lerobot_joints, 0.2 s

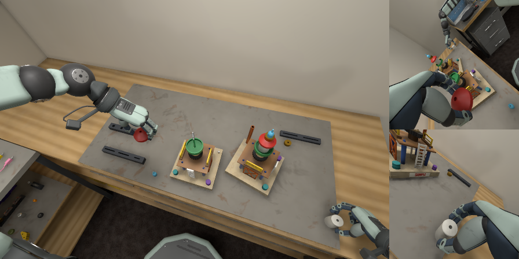R joints 140 104 43 105 57 -6 -84, 410 -422 50, -3 31 -95, 100 9 0, 41, tips 13 11 105, 20 65 105, 5 65 105, -8 34 56. L joints 164 31 9 113 -7 -48 -78, 423 173 248, 0 0 -100, -14 99 0, 42, tips 12 -9 104, 20 -63 105, 5 -64 105, -8 -36 46. Torso joints 680. Base. Camera 219 -87 675, 50 23 -83, 32 -94 -7
{"right_j1.pos": 140.3, "right_j2.pos": 104.0, "right_j3.pos": 42.6, "right_j4.pos": 105.4, "right_j5.pos": 57.3, "right_j6.pos": -5.7, "right_j7.pos": -83.9, "right_grip.pos": 51, "right_thumb_x.pos": 12.5, "right_thumb_y.pos": 11.2, "right_thumb_z.pos": 104.8, "right_index_x.pos": 19.6, "right_index_y.pos": 64.9, "right_index_z.pos": 105.4, "right_middle_x.pos": 5.2, "right_middle_y.pos": 65.2, "right_middle_z.pos": 105.2, "right_ring_x.pos": -8.0, "right_ring_y.pos": 33.8, "right_ring_z.pos": 55.9, "left_j1.pos": 164.1, "left_j2.pos": 31.3, "left_j3.pos": 8.7, "left_j4.pos": 113.4, "left_j5.pos": -6.7, "left_j6.pos": -47.8, "left_j7.pos": -77.8, "left_grip.pos": 52, "left_thumb_x.pos": 12.5, "left_thumb_y.pos": -8.8, "left_thumb_z.pos": 104.2, "left_index_x.pos": 19.9, "left_index_y.pos": -63.2, "left_index_z.pos": 105.3, "left_middle_x.pos": 5.1, "left_middle_y.pos": -63.5, "left_middle_z.pos": 105.0, "left_ring_x.pos": -8.3, "left_ring_y.pos": -36.5, "left_ring_z.pos": 46.4, "t1.pos": 679.9, "forward.pos": 0.0, "left.pos": 0.0, "turn_left.pos": 0.0}

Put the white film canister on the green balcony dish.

{"right_j1.pos": 140.3, "right_j2.pos": 104.0, "right_j3.pos": 42.6, "right_j4.pos": 105.3, "right_j5.pos": 57.3, "right_j6.pos": -5.7, "right_j7.pos": -83.9, "right_grip.pos": 41, "right_thumb_x.pos": 12.5, "right_thumb_y.pos": 14.4, "right_thumb_z.pos": 104.8, "right_index_x.pos": 19.6, "right_index_y.pos": 59.9, "right_index_z.pos": 105.4, "right_middle_x.pos": 5.2, "right_middle_y.pos": 60.2, "right_middle_z.pos": 105.2, "right_ring_x.pos": -8.0, "right_ring_y.pos": 33.8, "right_ring_z.pos": 56.0, "left_j1.pos": 164.1, "left_j2.pos": 31.3, "left_j3.pos": 8.7, "left_j4.pos": 113.4, "left_j5.pos": -6.7, "left_j6.pos": -47.8, "left_j7.pos": -77.8, "left_grip.pos": 34, "left_thumb_x.pos": 13.5, "left_thumb_y.pos": -21.9, "left_thumb_z.pos": 103.1, "left_index_x.pos": 19.8, "left_index_y.pos": -57.6, "left_index_z.pos": 104.5, "left_middle_x.pos": 5.0, "left_middle_y.pos": -57.2, "left_middle_z.pos": 104.1, "left_ring_x.pos": -8.3, "left_ring_y.pos": -36.5, "left_ring_z.pos": 46.4, "t1.pos": 679.9, "forward.pos": 0.0, "left.pos": 0.0, "turn_left.pos": 0.0}
